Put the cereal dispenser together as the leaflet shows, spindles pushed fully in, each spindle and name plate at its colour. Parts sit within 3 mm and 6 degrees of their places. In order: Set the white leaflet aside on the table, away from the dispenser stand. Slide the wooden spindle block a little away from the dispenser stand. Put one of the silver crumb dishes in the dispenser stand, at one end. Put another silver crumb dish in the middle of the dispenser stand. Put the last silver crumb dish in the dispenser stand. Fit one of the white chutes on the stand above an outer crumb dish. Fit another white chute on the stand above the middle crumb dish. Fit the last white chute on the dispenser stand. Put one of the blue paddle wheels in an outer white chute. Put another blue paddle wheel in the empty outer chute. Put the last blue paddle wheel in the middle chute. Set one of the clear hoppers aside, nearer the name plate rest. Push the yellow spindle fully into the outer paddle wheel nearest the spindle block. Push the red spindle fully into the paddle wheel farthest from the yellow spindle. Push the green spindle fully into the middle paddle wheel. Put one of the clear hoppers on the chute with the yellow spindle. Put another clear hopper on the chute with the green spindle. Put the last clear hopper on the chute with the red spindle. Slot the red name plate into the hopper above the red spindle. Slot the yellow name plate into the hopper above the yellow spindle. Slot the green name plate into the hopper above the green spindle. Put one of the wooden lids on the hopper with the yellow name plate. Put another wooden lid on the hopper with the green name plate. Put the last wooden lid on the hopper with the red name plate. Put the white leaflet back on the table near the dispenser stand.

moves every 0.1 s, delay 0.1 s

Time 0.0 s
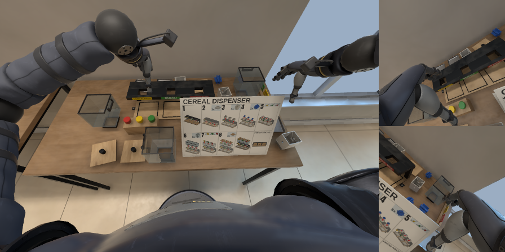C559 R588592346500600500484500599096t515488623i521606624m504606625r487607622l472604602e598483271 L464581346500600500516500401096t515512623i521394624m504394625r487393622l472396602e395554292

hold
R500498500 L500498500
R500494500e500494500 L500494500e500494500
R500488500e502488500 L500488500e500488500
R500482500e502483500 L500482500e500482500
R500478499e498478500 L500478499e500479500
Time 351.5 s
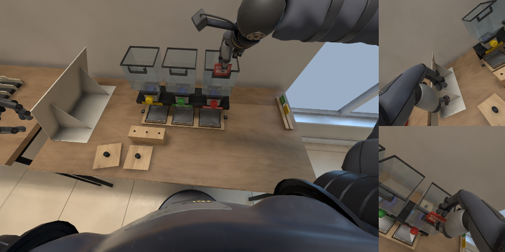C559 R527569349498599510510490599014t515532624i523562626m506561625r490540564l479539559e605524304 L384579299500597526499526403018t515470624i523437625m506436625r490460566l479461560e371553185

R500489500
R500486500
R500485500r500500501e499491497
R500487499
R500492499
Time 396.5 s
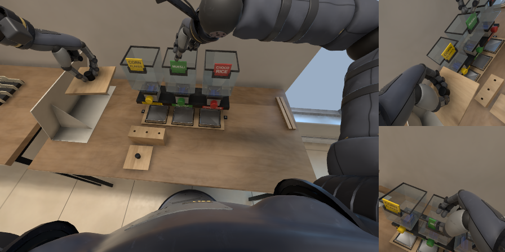C559 R490562352458589515506486599014t515532624i524561625m506561625r490540566l479539559e589531316 L424564335499600500453499412016t515469624i523438625m506438625r490457556l478458551e366529249

L524474530500503500500e520481534
L528487536500503500500
R501500501 L530495539500503500500
L531499540501504500500
L531500539501504500500
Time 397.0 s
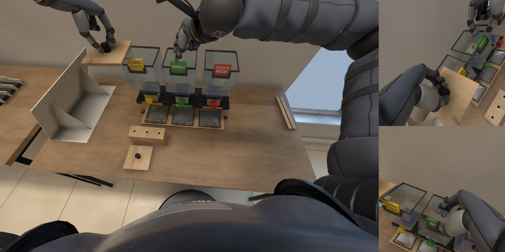C559 R490562352458590515506486599014t515532624i524561625m506561625r490540566l479539559e589531316 L440555355499600499447499415016t515469624i523438625m506438625r490457556l478458551e381520272

L530502537501503500500e532497534
L528505536501503500500e532500531
L522512528501503500500e525505525
L514521517e513509515
L506522507e503509506
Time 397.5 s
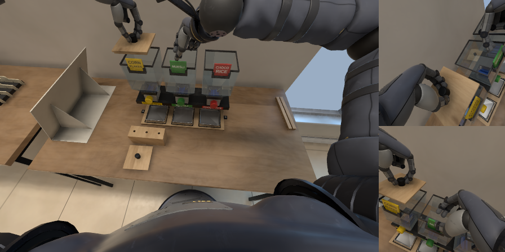C559 R490561352458589515506486599014t515532624i524561625m506561625r490540566l479539559e589531316 L452559371499600499443499418016t515469624i523438625m506438625r490457556l478458551e394520286

L501516501e499507502
L499509499e498504500
L500504499
hold
hold
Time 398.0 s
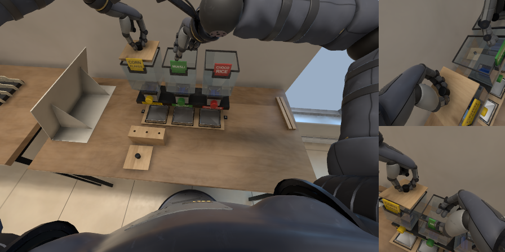C559 R490561352458589515506486599014t515532624i524561625m506561625r490540566l479539559e589531316 L454566373499600500443500418016t515469624i523438625m506438625r490457556l478458551e395523288

hold
L499500498499500500500
L499501497498500501500
L499502497
L500503498
L500504499
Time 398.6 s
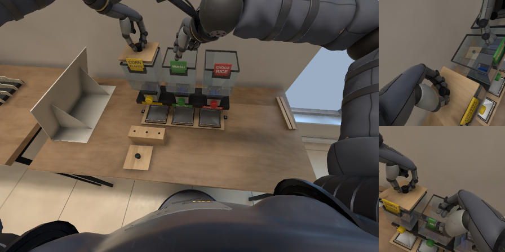C559 R490561352458589515506486599014t515532624i524561625m506561625r490540566l479539559e589531316 L453566372499600498443498418016t515469624i523438625m506438625r490457556l478458551e395523288

L500504499
L500504499
L501504499
L501503499
hold
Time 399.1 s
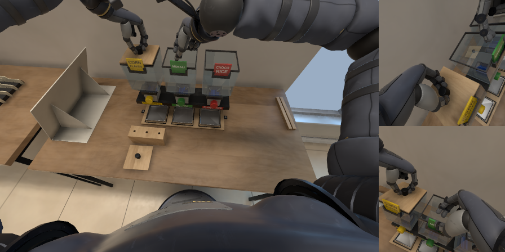C559 R490561352458589515506486599014t515532624i524561625m506561625r490540566l479539559e589531316 L453569371499600498443498418016t515469624i523438625m506438625r490457556l478458551e394525288

hold
Lt500494498i500503499m500503499
Lt500501500i500501500m500501500
Lt500502500i500498500m500498500
Lt500502500i500497500m500497500
Lt500503500i500496500m500496500
Lt500507500i500492500m500493500r500501502l500501501
L500500500i500495500r500503503l501503503
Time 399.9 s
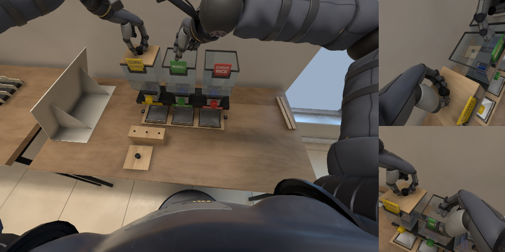C559 R490561352458589515506486599014t515532624i524561625m506561625r490540566l479539559e589531316 L453569371498600498443498418023t514472624i524434625m506434625r490457556l478458551e394525288

Li500496500r500502506l501502505
Lm500498500r500501504
Lr500500503l500500502
L500498500r500500502l500499503
L500494500
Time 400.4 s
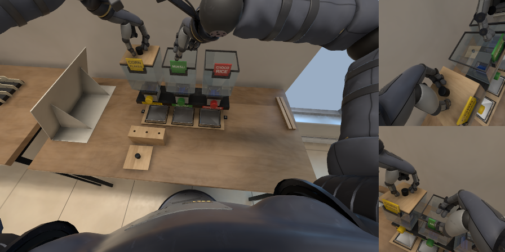C559 R490561352458589515506486599014t515532624i524561625m506561625r490540566l479539559e589531316 L453569371498600498443498418034t514478624i524429625m506429625r490459561l479461556e394525288

L500490500r500500502l500500503
L500486500r500500502
L500483500
L500483500r500500502
L500488500l501500501
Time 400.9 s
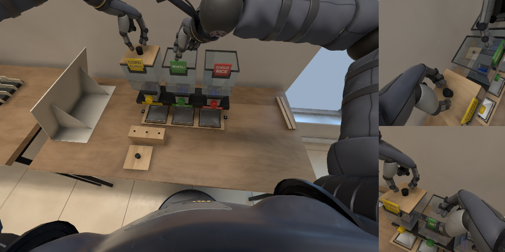C559 R490561352458589515506486599014t515532624i524561625m506561625r490540566l479539559e589531316 L453563371499600498443498418034t514478624i524429625m506429625r490459564l478461559e395523288

L500495500
L500499500
hold
hold
R505498499500499499500 L498497493500502500500t501501500i500499501m500499500e495497495
R512496497500499498500 L497495486500503500500e490495490
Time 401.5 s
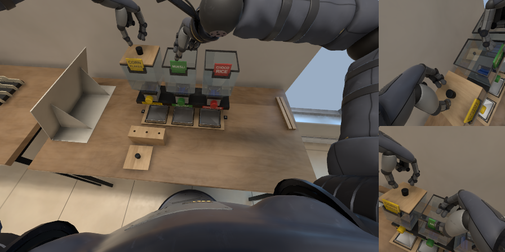C559 R490561352458589515506486599014t515532624i524561625m506561625r490540566l479539559e589531316 L453560371498600498443498418034t514478624i524429625m506429625r490459566l479461560e395522288

R521495494501498497500 L495495476501505500500e483497485
R528495493501497496500 L493497468500507500500e478501480
R536496492501497495500 L491499459500508499500e473504475
R543497490501496495500 L490503452500510499500e470506470
R546497489502496494500 L489512452500510500500
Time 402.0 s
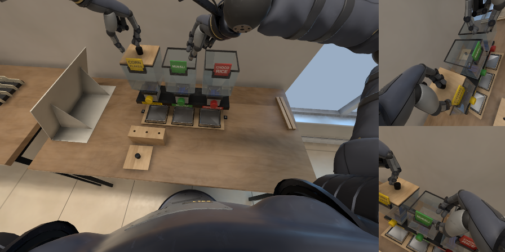C559 R503560350463592515501485599014t515532624i524561625m506561625r490540566l479539559e601531309 L450559357499600499434499425036t515479625i524428626m506428625r490459566l479461560e385521278

R546498489502496494500 L490523456500509500500
R545500490502496494500e536507463 L492535465499508500500
R545502491502495494500 L494544474499506500500
R545504491502495494500 L495548478499505500500
R545507491502496494500 L495548478500505499500e488520484
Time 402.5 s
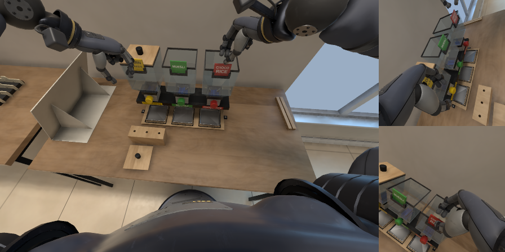C559 R531559344473595516490480597014t515532624i524561625m506561625r490540566l479539559e624537285 L445576334499600500423499437036t515479625i524428626m506428625r490459566l479461560e371533262

R544512490502496494500 L495548478500504499500e490518485
R543515490502496494500 L495547478500504500500e492517487
R543516490502496495500 L495547478500505500500e492518486
R543517491502496495500 L495548479500505500500e493518487
R542517491503496494500 L495548479500504500500e495517489
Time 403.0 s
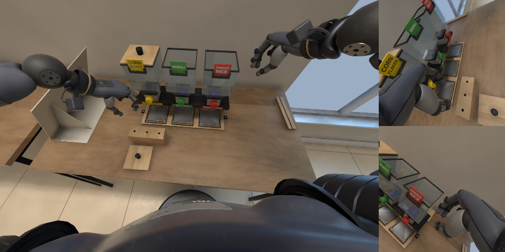C559 R553566339481596518481478596014t515532624i524561625m506561625r490540566l479539559e634544264 L443600323499600500418500443036t515479625i524428626m506428625r490459566l479461560e366541256

R542517490503496494500 L495547478500504500500
R541516490502496495500 L495547478500505500500
R539515491502496496500 L495547479500505500500
R533513493502497496500 L495546480500504500500
R526511495502498496500 L495543481500504500500e500512497
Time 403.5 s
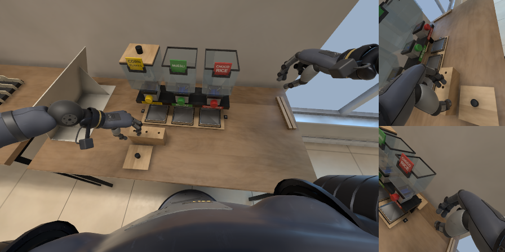C559 R577574334488597522472475593014t515532624i524561625m506561625r490540566l479539559e636551238 L440626312500600500413500451036t515479625i524428626m506428625r490459566l479461560e364550251

R518508496502498497500e497504482 L495537483500503500500
R512505497 L496529487500503500500
R506502499 L498521491
R502501500 L499514494500501500500
L499507497
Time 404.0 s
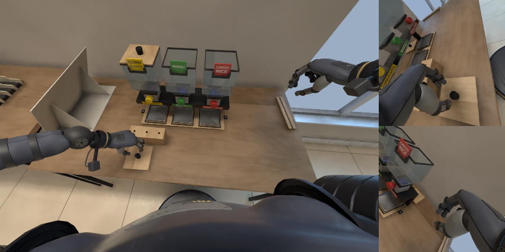C559 R586579332492597524468474591014t515532624i524561625m506561625r490540566l479539559e635553229 L438645303500600500410500456036t515479625i524428626m506428625r490459566l479461560e364557249

hold
hold
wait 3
L500499501
hold
hold
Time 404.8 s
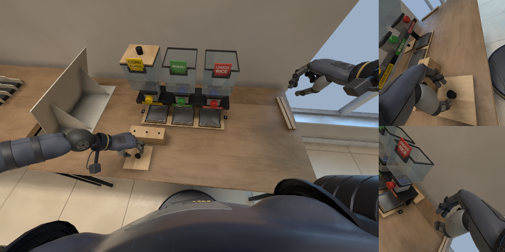C559 R586579332492597524468474591014t515532624i524561625m506561625r490540566l479539559e635553229 L438646303500600500410500456036t515479625i524428626m506428625r490459566l479461560e364557249

hold
L501505500
L501511499
R499500500 L500514499
L500515500
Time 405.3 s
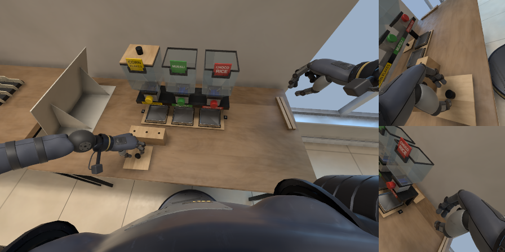C559 R586579332492597524468474591014t515532624i524561625m506561625r490540566l479539559e635553229 L438649303500600500410500456036t515479625i524428626m506428625r490459566l479461560e365558250

L500514500
L500513500
L500510500
L500507500
hold
